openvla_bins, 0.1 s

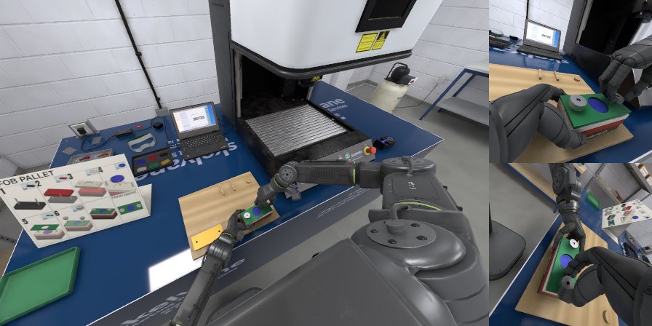R 93 179 700, 10 66 75, -97 23 -7, 26, tips 14 20 104, 20 59 105, 5 60 105, -9 35 48, -18 35 43. L 14 243 705, 75 10 65, 44 66 -61, 52, tips 13 -7 104, 20 -73 105, 5 -72 105, -8 -36 48, -19 -35 43. Base. Head -26 47. Camera 722, 0 -68 -73

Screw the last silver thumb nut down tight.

128 128 129 128 95 95 89 128 127 129 128 128 128 128 128 128 128 127 134 128 126 133 128 128 128 128 128 128 116 128 128 128 128 128 128 128 128 128 128 128 128 128 128 128 128 128 128 128 128
